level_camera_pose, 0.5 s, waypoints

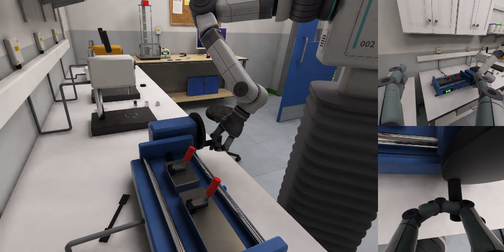R 102 408 637, -49 87 -5, -38 -16 91, 0, tips 0 8 130, 12 -19 104, -12 24 149. L 551 -35 256, -100 7 0, 0 4 100, 126, tips 0 75 145, 12 -74 147, -12 -74 147. Camera 1316, 1 44 90, 100 -3 0
R526602409451587495462484591000t500500500i500500500m500500500 L638491314400507500500504600126t500500500i500500500m500500500

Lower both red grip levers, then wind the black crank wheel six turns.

R523578417451587496462483591000t500510494i500498503m500485496
